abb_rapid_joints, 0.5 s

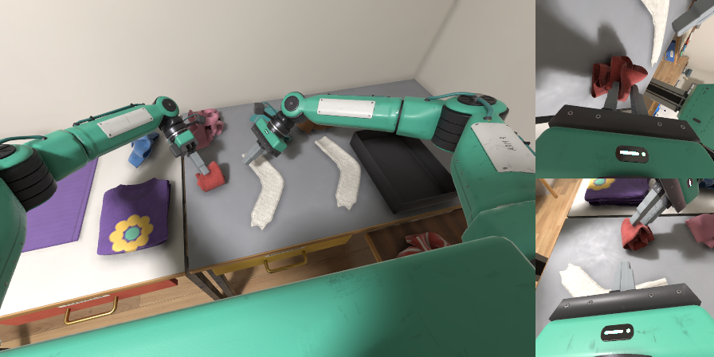R joints 75 37 -94 88 128 -53 -76, 585 -50 877, -20 74 -64, 96 27 0, 0. L joints 76 20 -98 56 133 -95 -28, 595 86 846, -68 -40 -62, -53 -31 79, 22. Torso joints 631. Base. Head -12 54. Camera 128 -16 1412, 57 -12 -81, -21 -98 0
T_ROB_R: MoveAbsJ [75.0,37.3,-94.1,88.0,128.0,-53.1,-76.0], vmax, fine, tool0;
T_ROB_R: g_MoveTo 0.0;
T_ROB_L: MoveAbsJ [75.7,19.9,-97.8,55.8,132.6,-94.8,-28.0], vmax, fine, tool0;
T_ROB_L: g_MoveTo 21.6;
Set_torso [630.7];
Set_base [0.0,0.0,0.0];
Set_head [-12.1,53.9];

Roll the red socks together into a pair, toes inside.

T_ROB_R: g_MoveTo 1.1;
T_ROB_L: MoveAbsJ [79.9,22.0,-98.6,61.0,127.4,-91.2,-24.7], vmax, fine, tool0;
T_ROB_L: g_MoveTo 29.1;
Set_base [0.1,0.0,0.0];
